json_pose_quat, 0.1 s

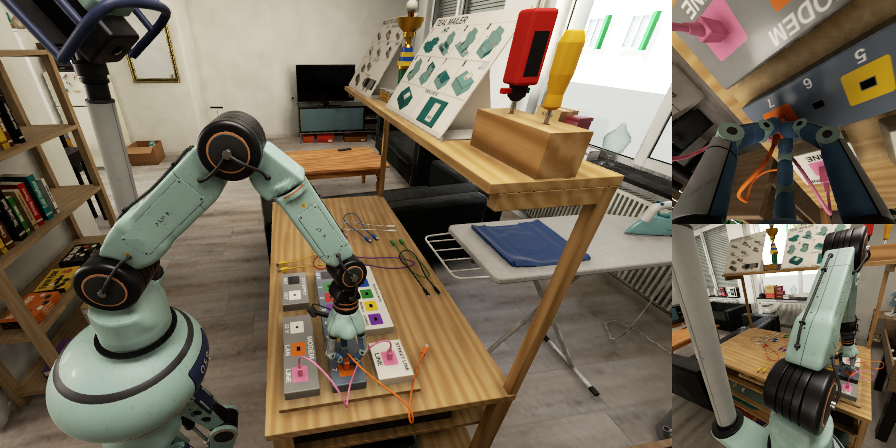R 458 -80 893, -2 -18 -98, 88 46 -10, 2, tips 0 -11 145, 2 2 142, -10 8 145. Base. Camera 347 -585 1580, 14 85 -50, 99 -16 0
{"arm": {"position": [0.458, -0.080, 0.893], "rotation": [0.038, 0.513, 0.854, -0.080], "gripper": 0.002, "thumb": [0.000, -0.011, 0.145], "index": [0.002, 0.002, 0.142], "middle": [-0.010, 0.008, 0.145]}, "base": [0.000, 0.000, 0.000]}

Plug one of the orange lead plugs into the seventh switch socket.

{"arm": {"position": [0.458, -0.080, 0.889], "rotation": [0.037, 0.513, 0.854, -0.078], "gripper": 0.021, "thumb": [0.000, 0.012, 0.130], "index": [-0.019, -0.011, 0.122], "middle": [0.019, -0.011, 0.121]}}
